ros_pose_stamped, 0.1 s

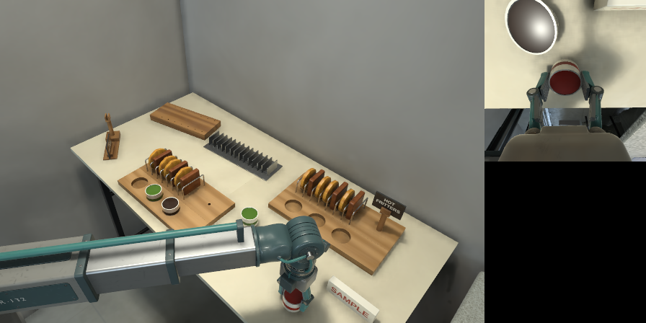R 637 -441 813, 0 0 -100, 2 -100 0, 52. Base. Camera 224 -673 1636, 54 54 -65, 71 -71 0
pose: {position: {x: 0.6368, y: -0.4411, z: 0.8130}, orientation: {x: -1.000, y: -0.011, z: -0.002, w: 0.000}}
gripper: {position: 0.0516}
base: {forward: 0.0000, left: 0.0000, turn_left: 0.000}

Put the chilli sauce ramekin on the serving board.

pose: {position: {x: 0.6369, y: -0.4404, z: 0.8195}, orientation: {x: -1.000, y: -0.011, z: -0.001, w: 0.001}}
gripper: {position: 0.0459}
base: {forward: -0.0002, left: 0.0000, turn_left: 0.000}
